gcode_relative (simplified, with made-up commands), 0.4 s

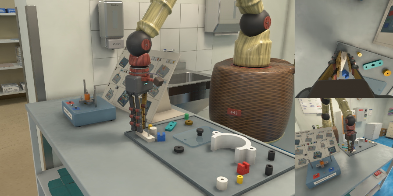R 641 -174 45, 0 0 -100, -100 -1 0, 20. Camera 1337 393 401, -76 -58 -28, -61 79 0

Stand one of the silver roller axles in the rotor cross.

G91 G1 X0.0 Y0.0 Z0.0 A0.0 B0.0 C0.0 S0.4
